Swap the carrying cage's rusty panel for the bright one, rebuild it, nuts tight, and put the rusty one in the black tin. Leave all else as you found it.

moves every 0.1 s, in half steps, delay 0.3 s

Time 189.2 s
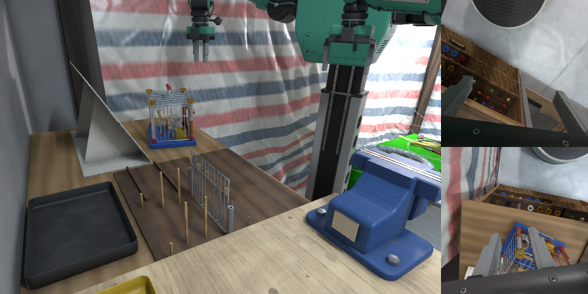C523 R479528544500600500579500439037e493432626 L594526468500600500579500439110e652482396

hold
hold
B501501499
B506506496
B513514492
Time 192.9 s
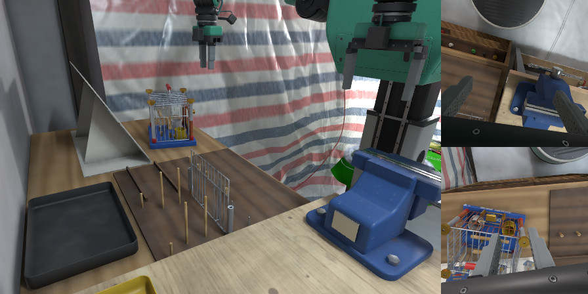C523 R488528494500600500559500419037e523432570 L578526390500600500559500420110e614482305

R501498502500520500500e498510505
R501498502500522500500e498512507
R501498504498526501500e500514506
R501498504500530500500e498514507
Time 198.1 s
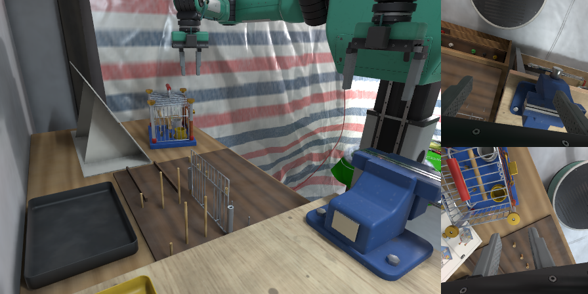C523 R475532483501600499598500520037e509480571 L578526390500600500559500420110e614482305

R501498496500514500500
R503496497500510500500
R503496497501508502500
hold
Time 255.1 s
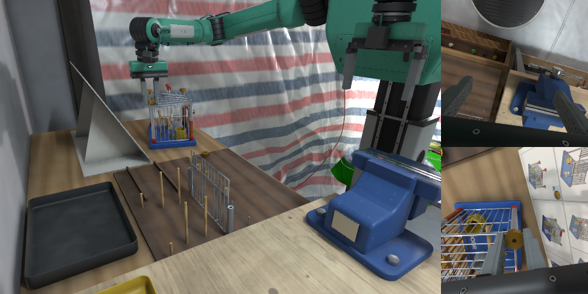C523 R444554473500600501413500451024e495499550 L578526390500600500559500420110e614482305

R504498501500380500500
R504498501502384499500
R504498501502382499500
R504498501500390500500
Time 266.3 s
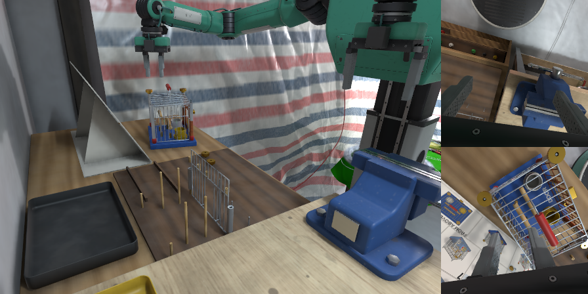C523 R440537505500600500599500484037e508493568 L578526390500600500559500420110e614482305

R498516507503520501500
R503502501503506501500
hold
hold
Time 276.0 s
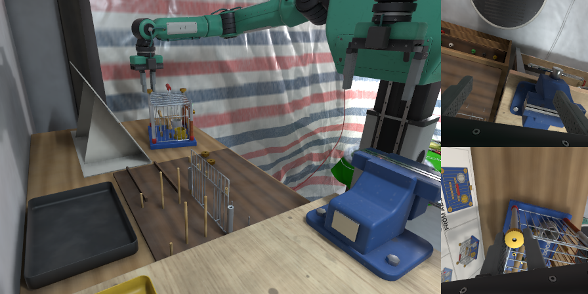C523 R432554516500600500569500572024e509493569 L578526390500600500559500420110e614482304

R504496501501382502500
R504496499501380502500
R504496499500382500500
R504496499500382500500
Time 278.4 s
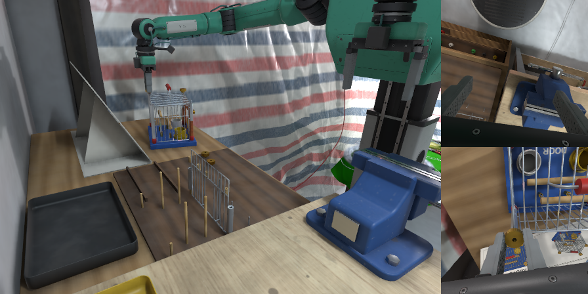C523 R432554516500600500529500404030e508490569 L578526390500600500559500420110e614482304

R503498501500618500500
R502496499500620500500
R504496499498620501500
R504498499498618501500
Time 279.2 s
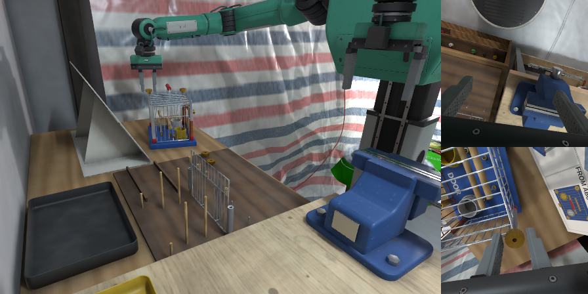C523 R432554516500600500400500492032e509490569 L578526390500600500559500420110e614482304

R504496499500616500500
R503496501500618500500
R503498501500620500500
R504498501500618500500
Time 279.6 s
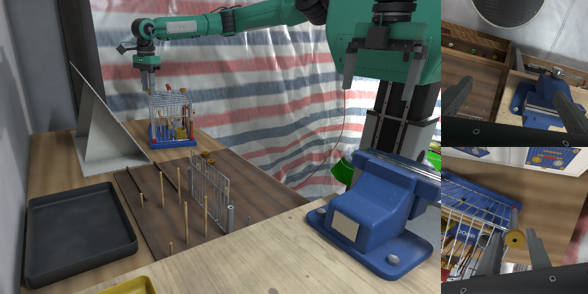C523 R432554516500600500432500573032e509491569 L578526390500600500559500420110e614482305

R504498499500618500500
R504496499500620500500e498516494
R503498501500620500500
R503498501500618500500
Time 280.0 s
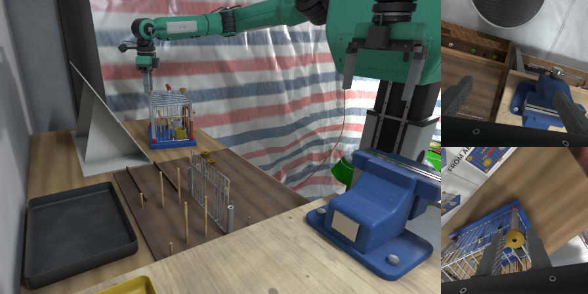C523 R432554516500600500515500599032e509491569 L578526390500600500559500420110e614482305

R504496499500618500500
R504496499500620500500
R504498501500618500500
R503498501500618500500
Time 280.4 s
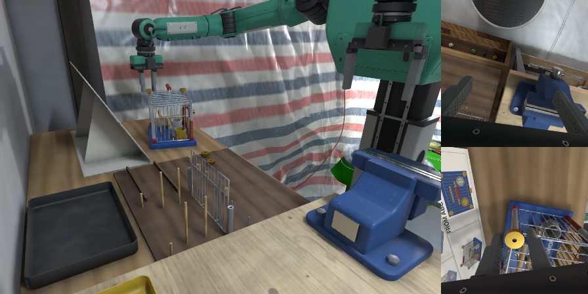C523 R432554516500600500586500550032e509493569 L578526390500600500559500420110e614482304

R503496501500610500500
R504496499500568500500
R504498499500524500500
hold
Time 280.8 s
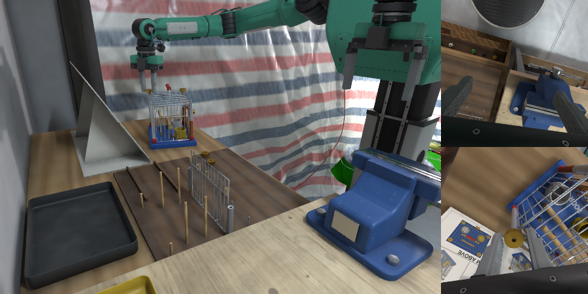C523 R432554516500600500593501463032e509493569 L578526390500600500559500420110e614482304

hold
R504498501500450500485
R504496501500400500500
R504496499500384500500
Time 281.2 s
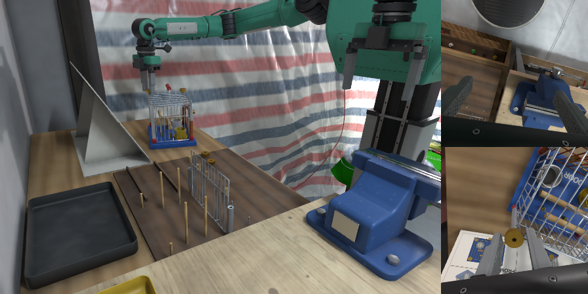C523 R432554516500600500578501437032e509494569 L578526390500600500559500420110e614482304

R504496499500384500500
R504496499500382500500
R504496499500382500490
R504496499500382500500
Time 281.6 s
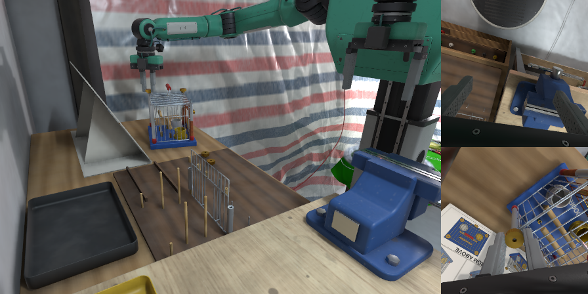C523 R432554516500600500600500491024e509493569 L578526390500600500559500420110e614482305

R504496499500380500500
R504496499501380502500
R504496499501382502500
R504496499500382500500
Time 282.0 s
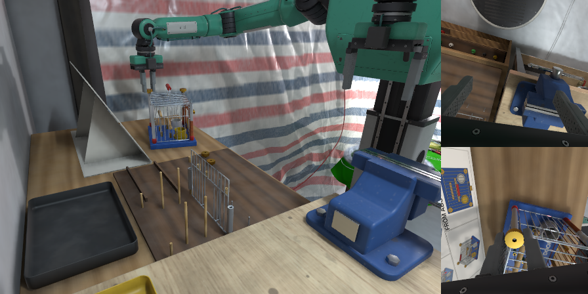C523 R432554516500600500570500572024e509492569 L578526390500600500559500420110e614482304

R504496499500382500500
R504496499500380500500
R504496499500382500500
R504496499501382502500
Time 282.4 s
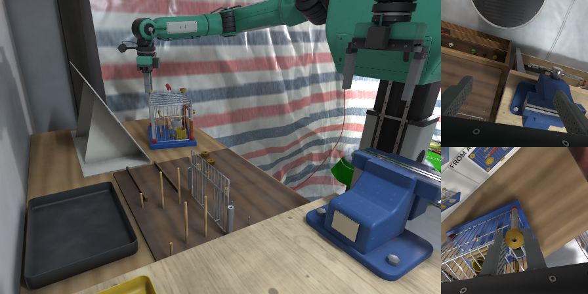C523 R432554516500600500487500599024e509491569 L578526390500600500559500420110e614482304

R504496499501382502500
R504496499500384500500
R504496499500382500500
R504496499501380502500
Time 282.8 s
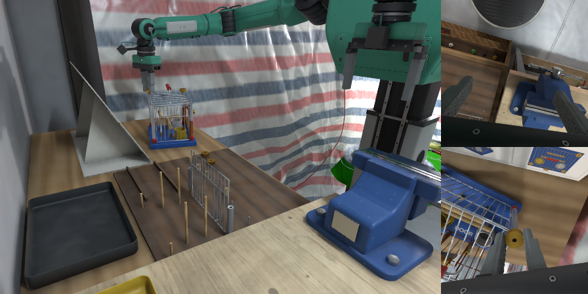C523 R432554516500600500414500551024e509491569 L578526390500600500559500420110e614482304

R504496499501382502500
R504496499500382500500
R504496499500382500500
R504496499500382500500
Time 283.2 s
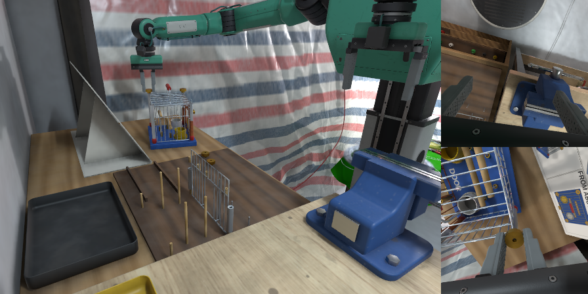C523 R432554516500600500406500465024e509490569 L578526390500600500559500420110e614482304

R504496499500382500500
R504496499501382502500
R504496501501388502500
R504496501500430500500
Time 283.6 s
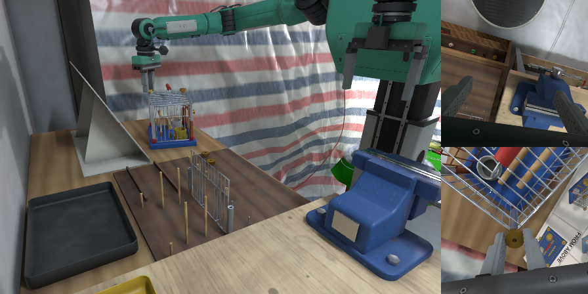C523 R432554516500600500469500405024e508490569 L578526390500600500559500420110e614482304

hold
hold
R504496499500500500500
R504496499500508500510
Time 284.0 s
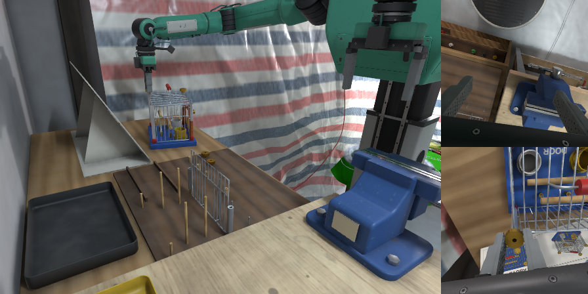C523 R432554516500600500541500409024e509489569 L578526390500600500559500420110e614482304

R504496499500550500508
R503498501500594500500
R503498501500612500500
R503498501500618500500
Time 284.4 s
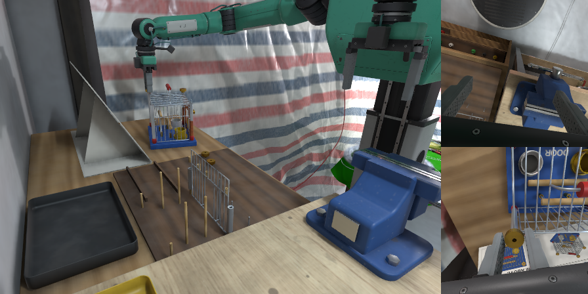C523 R432554516500600500540500409034e508489569 L578526390500600500559500420110e614482304

R504498499500620500500
R504498499500620500500
R504496499498616501500
R503496501498618501500
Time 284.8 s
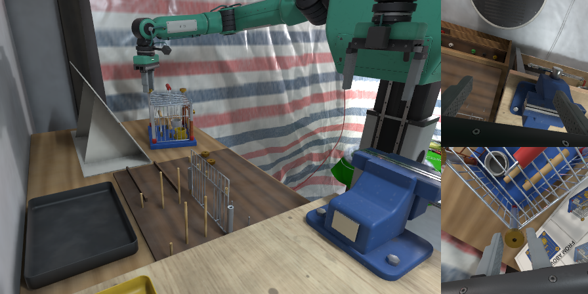C523 R432554516500600500464500407032e508490569 L578526390500600500559500420110e614482304

R503496501500620500500
R504498499500620500500
R504498499500616500500
R503498501500616500500
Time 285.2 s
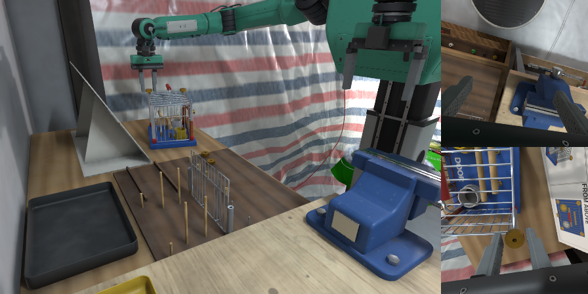C523 R432553516500600500405500470032e509490569 L578526390500600500559500420110e614482305

R503498501500618500500
R504496499500620500500
R504496499500618500500e499512496
R504496499501618502500
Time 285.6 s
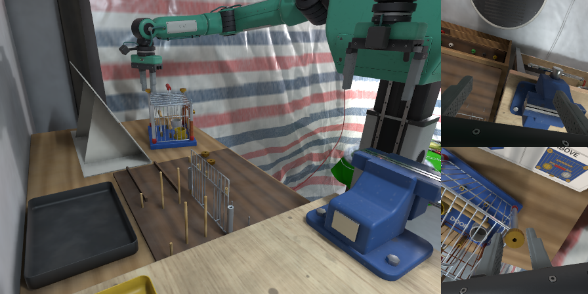C523 R432554516500600500417500556032e509491569 L578526390500600500559500420110e614482304

R504498501500618500500
R503496501500618500500
R503496501500616500500
R502498499500618500500
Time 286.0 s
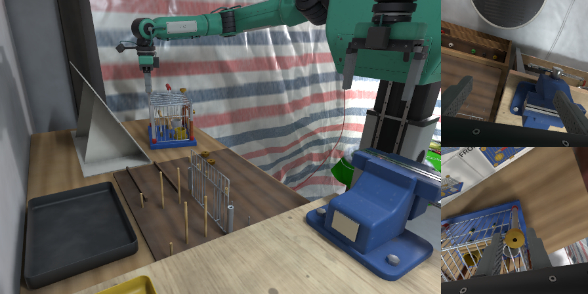C523 R432554516500600500492500600032e509491569 L578526390500600500559500420110e614482304

R504498499500618500500
R504498501500620500500
R504496501500618500500
R503496501500618500500e501518496
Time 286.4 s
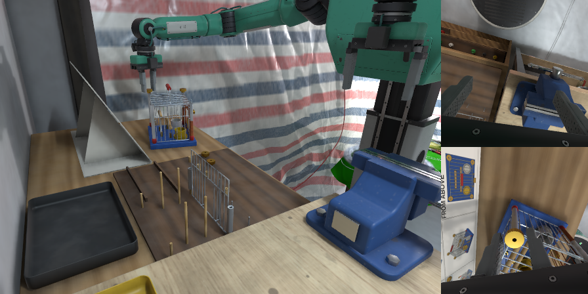C523 R432554516500600500573500569032e509492569 L578526390500600500559500420110e614482304

R502498499500618500500
R504498499500612500500
R504498499500568500500
R504496501500524500500
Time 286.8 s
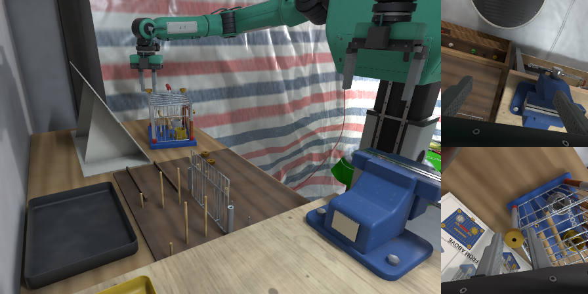C523 R432553516500600500599500486032e509493569 L578526390500600500559500420110e614482304

hold
hold
R502498499500450500485
R502498499500400500500
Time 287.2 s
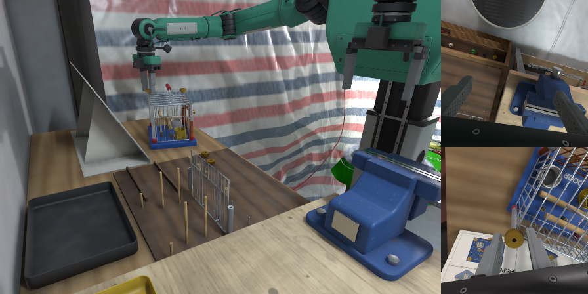C523 R432554516500600500578500437032e509494569 L578526390500600500559500420110e614482304

R504498499500382500500
R504496501501382502500
R504496501501382502500
R504496501500380500500
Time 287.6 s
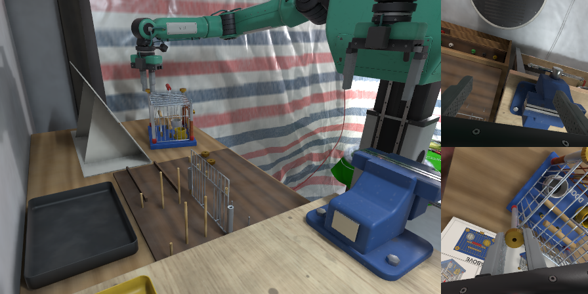C523 R432554516500600500595500469024e509494569 L578526390500600500559500420110e614482304

R504496499500380500490
R502496499500382500500
R502496499500382500500
R503496501501382502500
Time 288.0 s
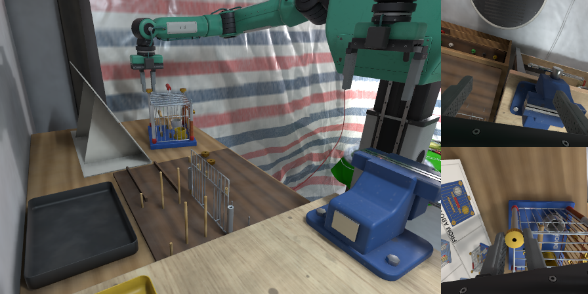C523 R432554516500600500584500555024e509492569 L578526390500600500559500420110e614482304

R503496501501382502500
R504496499500382500500
R504496499500382500500
R504496499500382500500
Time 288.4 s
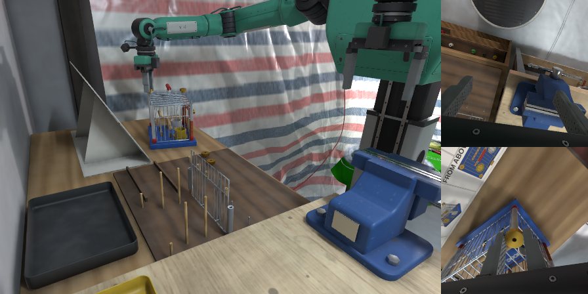C523 R432554516500600500509500600023e509492569 L578526390500600500559500420110e614482304

R504496499501380502500
R504496499501384502500
R504498499500382500500
R504496499500380500500
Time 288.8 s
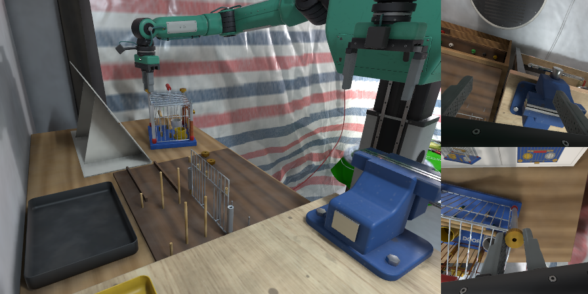C523 R432554516500600500427500569023e509491569 L578526390500600500559500420110e614482304

R504498499501380502500
R504498499500382500500
R504498499500384500500
R504498499500380500500
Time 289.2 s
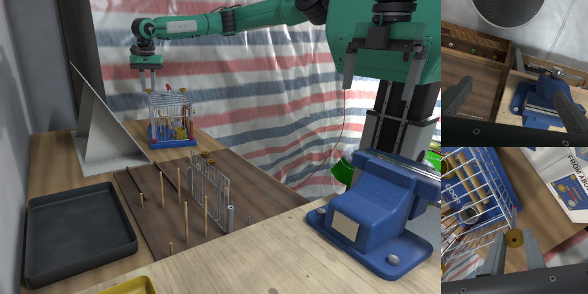C523 R432553516500600500401500487023e509490569 L578526390500600500559500420110e614482304

R504498499500382500500
R504498499501384502500
R504498499501382502500
R504498501500390500500
